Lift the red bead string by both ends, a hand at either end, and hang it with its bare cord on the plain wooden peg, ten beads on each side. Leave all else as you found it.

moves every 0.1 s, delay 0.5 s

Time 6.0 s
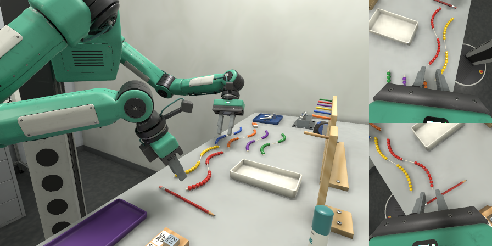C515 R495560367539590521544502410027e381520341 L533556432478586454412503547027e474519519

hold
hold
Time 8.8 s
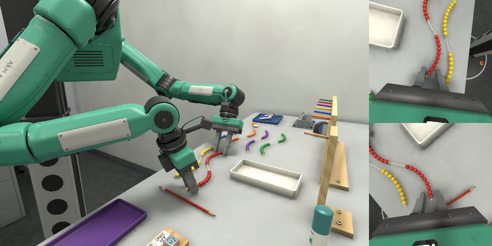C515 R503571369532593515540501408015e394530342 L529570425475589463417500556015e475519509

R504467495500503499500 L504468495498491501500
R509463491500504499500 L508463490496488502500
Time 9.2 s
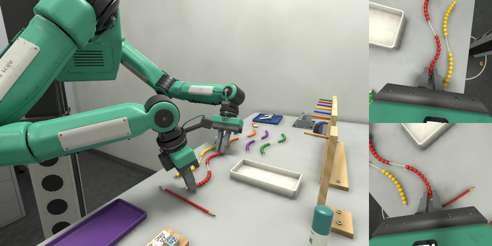C515 R503569369532593515540501408011e394530342 L529569424475589462416500555011e475520509

R511480488500504499500 L510480487497489502500
R506489493 L506488493498493501500
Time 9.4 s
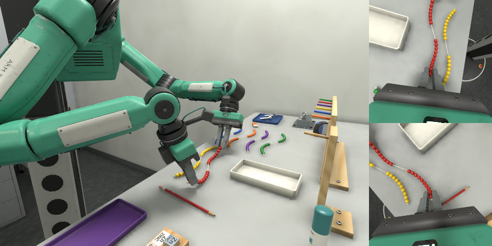C515 R504564369533593514538501408011e395530341 L530563424477589460414500551011e475519510

R502495497500501500500
L499498500
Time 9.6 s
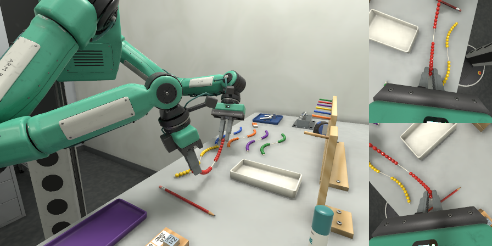C515 R506555366534593513535501406011e399530338 L532555421480587455409500541011e476518511

hold
hold
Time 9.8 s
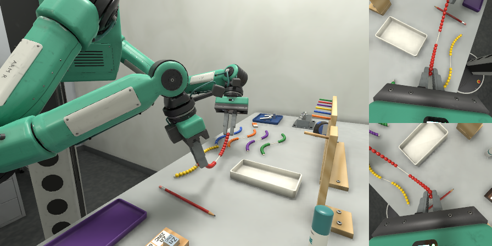C515 R510550363535593512531501405011e404532336 L535550418483586451405500531011e477517509

hold
hold
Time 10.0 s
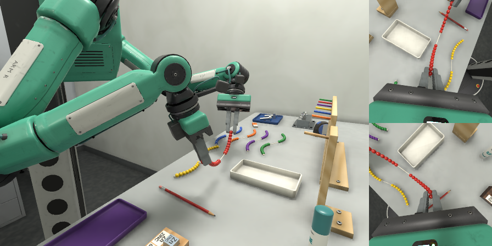C515 R511548361536593512530501405011e407532335 L536548416485585449404499527011e478516508

hold
hold
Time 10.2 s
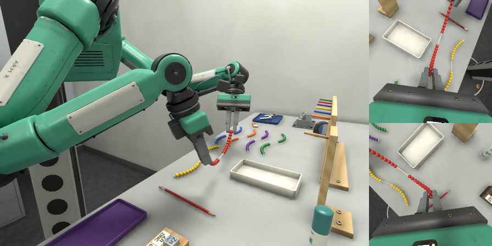C515 R511548361536593512530501405011e407532335 L536548416485585449404499527011e478516508

hold
hold
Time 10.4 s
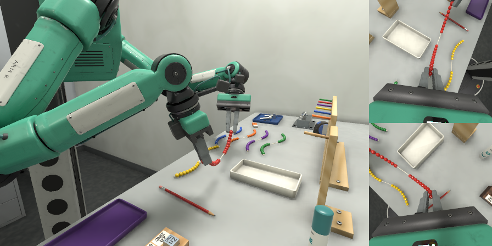C515 R511548361536593512530501405011e407532335 L536548416485585449404499527011e478516508

hold
hold
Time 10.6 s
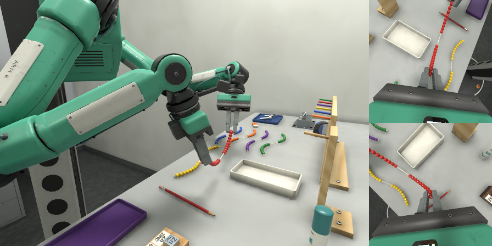C515 R511548361536593512530501405011e407532335 L536548416485585449404499527011e478516508

hold
hold
